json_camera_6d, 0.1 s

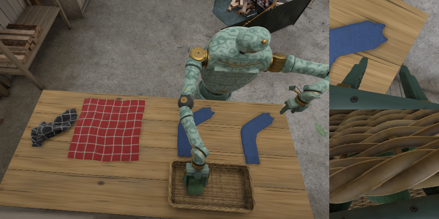R 164 400 1014, -5 90 43, 100 6 -2, 100. L 733 13 1115, -1 48 88, 100 -8 6, 60. Base. Camera 1900, 1 -48 -88
{"right": {"position": [0.164, 0.400, 1.014], "rotation": [0.043, -0.431, 0.901, 0.998, 0.065, -0.016], "gripper": 0.100}, "left": {"position": [0.733, 0.013, 1.115], "rotation": [-0.097, -0.873, 0.478, 0.995, -0.080, 0.056], "gripper": 0.060}, "base": [0.000, 0.000, 0.000]}

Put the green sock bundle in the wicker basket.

{"right": {"position": [0.165, 0.394, 1.004], "rotation": [0.044, -0.428, 0.903, 0.998, 0.065, -0.018], "gripper": 0.100}, "left": {"position": [0.733, 0.013, 1.115], "rotation": [-0.097, -0.873, 0.478, 0.995, -0.080, 0.056], "gripper": 0.060}, "base": [0.000, 0.000, 0.000]}
